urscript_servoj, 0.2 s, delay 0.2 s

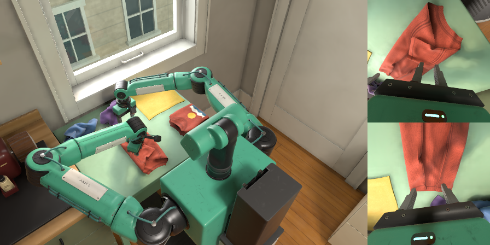R joints 94 13 -102 67 99 -79 46, 704 -31 813, 0 4 -100, -12 99 4, 67. L joints 103 26 -106 118 -97 72 -55, 499 37 832, 20 -6 -98, -52 84 -16, 28. Torso joints 491. Base. Camera -249 412 1912, 51 -44 -74, -65 -76 1
servoj([1.6451, 0.2268, -1.7808, 1.1720, 1.7308, -1.3859, 0.8018]) # right
rq_move(101) # right
servoj([1.7992, 0.4530, -1.8554, 2.0597, -1.6920, 1.2588, -0.9521]) # left
rq_move(191) # left
set_torso([0.491])
set_base([0.000, 0.000, 0.0000])

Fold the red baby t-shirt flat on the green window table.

servoj([1.6328, 0.2980, -1.7307, 1.2171, 1.7353, -1.3715, 0.5457]) # right
rq_move(120) # right
servoj([1.7738, 0.5069, -1.8274, 2.0090, -1.6556, 1.2189, -0.9401]) # left
set_base([0.000, 0.000, 0.0001])
